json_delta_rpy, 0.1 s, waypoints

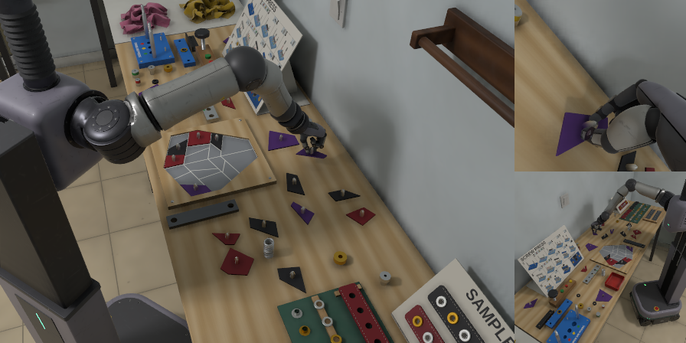R 579 -344 58, 1 0 -100, 77 -64 1, 1, tips 12 29 105, 13 50 106, 5 37 57, -8 35 50. Base. Camera -436 -805 1002, 62 39 -68, 53 -85 -1

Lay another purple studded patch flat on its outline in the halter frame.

{"arm": {"position": {"x": -40.8, "y": 97.6, "z": 8.6}, "rotation": {"roll": -0.1, "pitch": 0.2, "yaw": 14.1}, "grip": 0.00, "thumb": {"thumb_x": 1.0, "thumb_y": 4.9, "thumb_z": -1.0}, "index": {"index_x": 0.8, "index_y": -5.2, "index_z": -1.7}, "middle": {"middle_x": 0.0, "middle_y": 0.0, "middle_z": 0.3}, "ring": {"ring_x": 0.0, "ring_y": 0.1, "ring_z": -0.2}}, "base": {"forward": 0.1, "left": -0.4, "turn_left": 0.0}}
